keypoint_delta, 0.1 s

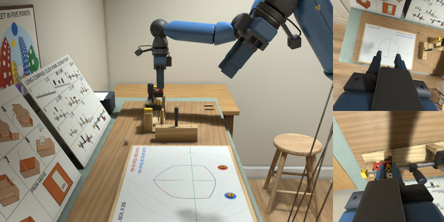R -28 347 1354, 0 100 0, 0 0 -100, 21. L 135 155 750, -59 81 2, 2 0 100, 40. Base. Camera 475, 0 32 95, 100 1 0

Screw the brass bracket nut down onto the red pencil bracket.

R500500500497500508503500492 B500500500
